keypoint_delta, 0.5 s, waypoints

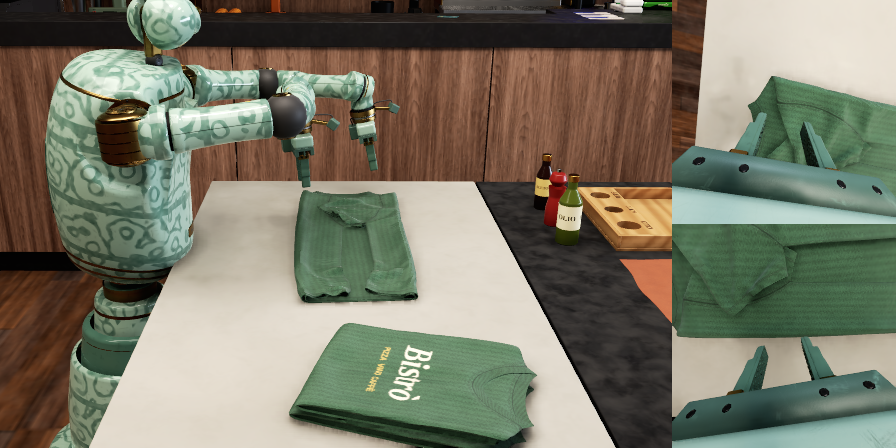R -77 600 1854, 8 100 1, 21 -1 -98, 47. L 102 617 2052, 21 98 1, 0 1 -100, 48. Base. Camera 728, 0 36 93, 100 0 0

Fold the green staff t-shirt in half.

R500499501 L516499445502501502498501502 B492533514
